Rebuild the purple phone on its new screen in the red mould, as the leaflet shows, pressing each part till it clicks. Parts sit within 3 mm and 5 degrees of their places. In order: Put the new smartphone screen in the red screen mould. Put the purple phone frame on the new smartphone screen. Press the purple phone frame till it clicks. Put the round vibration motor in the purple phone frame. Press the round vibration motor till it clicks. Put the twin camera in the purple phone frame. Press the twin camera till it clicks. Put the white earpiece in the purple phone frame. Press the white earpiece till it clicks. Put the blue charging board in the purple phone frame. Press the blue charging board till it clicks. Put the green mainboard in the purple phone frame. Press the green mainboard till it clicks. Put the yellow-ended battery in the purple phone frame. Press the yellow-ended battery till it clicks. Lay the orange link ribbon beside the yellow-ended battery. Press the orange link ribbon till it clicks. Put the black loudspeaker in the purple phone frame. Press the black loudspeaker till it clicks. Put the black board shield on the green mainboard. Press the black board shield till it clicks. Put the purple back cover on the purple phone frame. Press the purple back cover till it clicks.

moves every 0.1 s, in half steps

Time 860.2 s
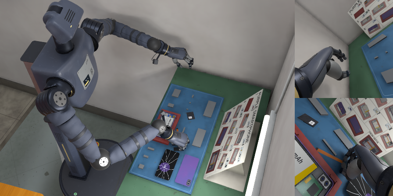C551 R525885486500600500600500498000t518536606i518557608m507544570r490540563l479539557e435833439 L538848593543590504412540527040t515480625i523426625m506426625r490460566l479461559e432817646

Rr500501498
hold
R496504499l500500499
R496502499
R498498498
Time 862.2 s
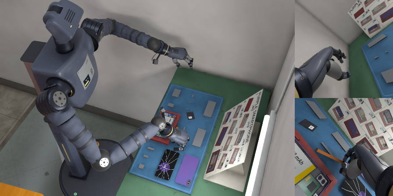C551 R525879485500600500600500498000t518536606i518557608m507544568r490541561l479540555e436831436 L538848593543590505412540527047t515489626i522415627m505438618r490460566l479461559e432817646

Lt500524497i493479496m501519457
Lm501507472
Li498496499
Lm500500496
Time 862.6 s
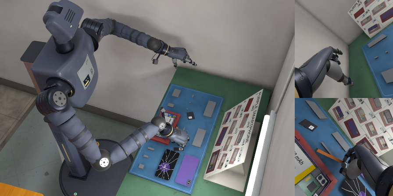C551 R525879485500600500600500498000t518536606i518557608m507544568r490541561l479540555e436831436 L538848593543590505412540527072t515512623i515394623m506456576r490460566l479461559e432817646

hold
hold
R500480500502500500500 L498496486488498504500t500494502i499503501
R500464502506502499500 L498494472477498506500t500484502i499510502
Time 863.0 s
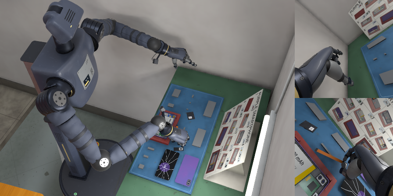C551 R525876486500600501600500498000t518536606i518557608m507544568r490541561l479540555e436831436 L538848591541591500412540524069t515509624i515396624m506456574r490460566l479461559e432818646

R501460504514504498500 L499492466471498509500t501484499i500511502
R499468506522506499500 L498492464469496509500t500489497i500512499
R500470510528508500500 L498494462469496509500t500492492i500510494
R502470512532510499500 L496494462467496511500t500489485i500511488
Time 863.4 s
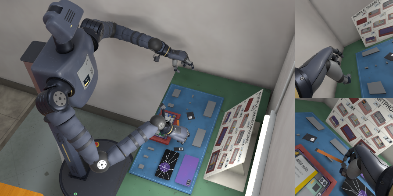C551 R525869488501598518600500493000t518536606i518557608m507544568r490541561l479540555e434831434 L537846582536591480409539512042t515492619i515413622m506456574r490460566l479461559e433821643

R502468512532510499500 L496494464467496511500t501490486i501512484
R502468510533510501500 L498494464469496511500t501489490i501510488e509510491
R502470512533510501500 L498494462469498511500t501489496i501510494e510510488
R502472512533508501500 L498494462470498513500t501489499i501509499
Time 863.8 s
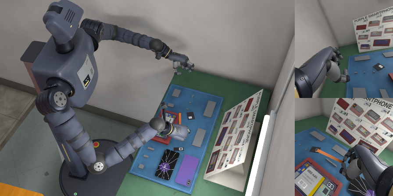C551 R525862492503591541599503486000t518536606i518557608m507544568r490541561l479540555e432832434 L536845573529587459405532502021t516477607i516427608m506456574r490460566l479461559e434824640

R500478512533508501500 L498494462468498513500t501491500i501512500
R500484510533508501500 L498494462470498513500i501505500
R502488512531508503500 L496494464470496513500i501506500
R502492512531508503500 L496496462470496513500t500500499i500501499
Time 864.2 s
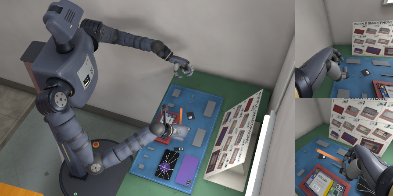C551 R525858495505579561598509481000t518536606i518557608m507544568r490541561l479540555e428835434 L535844564522578441403522493009t517470607i518436608m506456574r490460566l479461559e436828636

R502492512533508503500 L498496462470498513500t500498497i501510496m500500499r500500499l500500499
R500494512533508503500 L498496462470500513500t500501500i500501500m500500501r500500501l500500501
R500492514533506503500 L498496462470498515500t501495498i501506498m500500499r500500499l501500500
R500492514533506505500 L496498462470498515500t502484493i503513493m500500498r500500498l500500498
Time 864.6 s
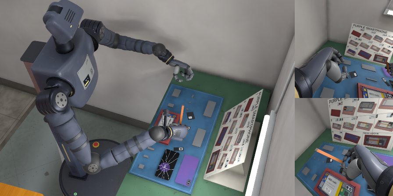C551 R526856498507562578596516479000t518536606i518557608m507544568r490541561l479540555e425837436 L535842555515564425401509488003t518467605i519442606m506457573r490460566l479461559e437832631

R502492514533506505500i500497498 L496496462470500515500t500499501i500498501m500500501r500500501l501500500
R502494514531506505500 L498496462470500515500m500500502r500500501l500500501
R502494514531504505500e493508507 L498496462470500517500
R502494514533504505500 L498498460470500517500
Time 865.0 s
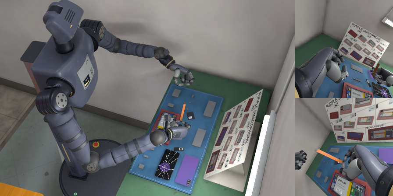C551 R526853502508542590595525480000t518536606i519556608m507544568r490541561l479540555e423840439 L534841546508547412401495488005t517468606i518439608m506457574r490460566l479461560e438836626

R500494514533504507500 L498498460472500516500
R500494516533504507500 L498496460472502514500
R500492514531502505500 L496496462470502515500
R500494516531502507500 L496498460470502517500
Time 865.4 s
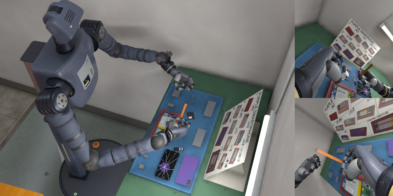C551 R526851505508519598593534486000t518536606i519556608m507544568r490541561l479540555e422842443 L533840537503527404402481492006t517468607i518438608m506457574r490460566l479461560e438840620

R502494516533502507500 L498498460472502516500
R502494516533500507500 L498498460472504516500
R500496514529500506500e500504516 L498498458472504516500
R500496512523500505500e502500502 L498498458472504514500
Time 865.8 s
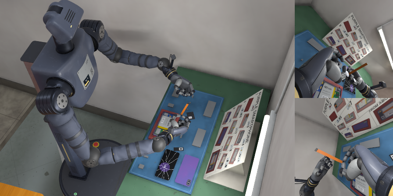C551 R527849509508497600591541494000t518536606i519556608m507544568r490541561l479540555e421844448 L533838528498507400405468500006t517468607i518438608m506457575r490460566l479461560e439843613

R499498506513500504500e502498498 L498498458478504512500
L495498456485502508500
L498498460493502505500
L499498468496500503500
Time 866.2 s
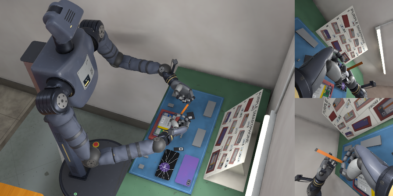C551 R527849509509493599591542495000t518536606i519556608m507544568r490541561l479540555e421844448 L532837519496497400407463505006t517468607i518438608m506457575r490460566l479461560e441845606

L499498470
L497500470
L497498470
L498498472
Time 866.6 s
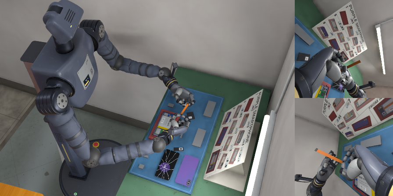C551 R527849509508493599591542495000t518536606i519556608m507544568r490541561l479540555e421844448 L532837513496496400407463505006t517468607i518438608m506457575r490460566l479461560e441847602

L499498482
hold
hold
hold
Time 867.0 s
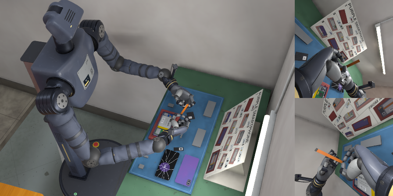C551 R527849509508493599591542495000t518536606i519556608m507544568r490541561l479540555e421844447 L532837511497496400407462505006t517468607i518438608m506457575r490460566l479461560e442847600

hold
hold
L499500494502504500500
L498500490504508497500
L498500488503508495500
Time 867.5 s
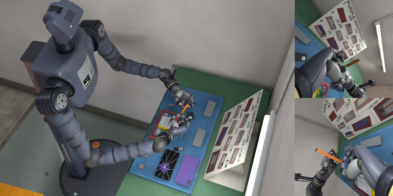C551 R527849509508493599591542495000t518536606i519556608m507544568r490541561l479540555e421844447 L531837510493498400407464507006t517468607i518438608m506457575r490460566l479461560e443846600

L498500486503508495500
L498500484506510497500
L500500484506510497500
L500500486504510497500
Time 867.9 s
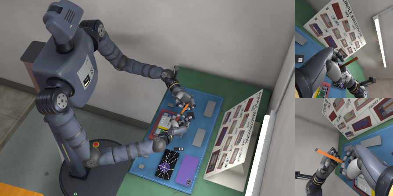C551 R527849509508493599591542495000t518536606i519556608m507544568r490541561l479540555e421844447 L531837507486501401407466513006t517468607i518438608m506457575r490460566l479461560e447845600

L498500488502508498500
L499500494502504498500
hold
hold
hold
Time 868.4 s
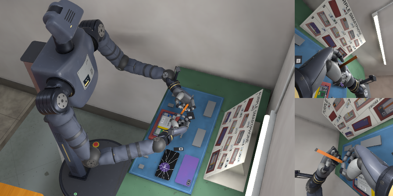C551 R527849509508493599591542495000t518536606i519556608m507544568r490541561l479540555e421844447 L530838506483502401407467515006t517468607i518438608m506457575r490460566l479461560e449845599

hold
Lt500495500i500505500
hold
Li500505500
Li501505500
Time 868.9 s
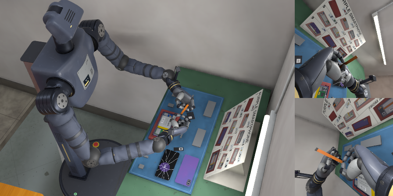C551 R527849509508493599591542495000t518536606i519556608m507544568r490541561l479540555e421844447 L530838506483502401407467515000t517463607i518443608m506457574r490460566l479461560e449845599

Lt500499500i501505500
Lt500503500i500501500
Lt500500498i500501498m500500498r500500499l500500499
Lm500500497r500500497l500500497
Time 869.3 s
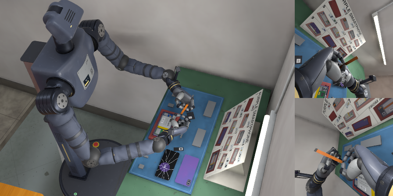C551 R527849509508493599591542495000t517536606i519556608m507544568r490541561l479540555e421844447 L530838506483502401407467515000t517465606i519445607m506457573r490460565l479461559e449845599

Lt500498499i500503499m500500497
Lm500500497r500500497l501500497
Lm500500497r500499498l500499498
Lr500499498
Lm500500498
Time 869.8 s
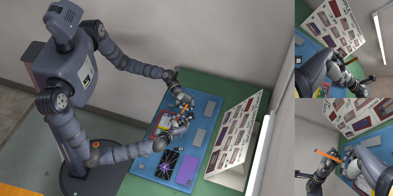C551 R527849509508493599591542495000t517536606i519556608m507544568r490541561l479540555e421844447 L530838506483502401407467515000t517465606i519446608m506456569r490459561l478460555e449845599

L500500502
L501500504
L501500504
hold
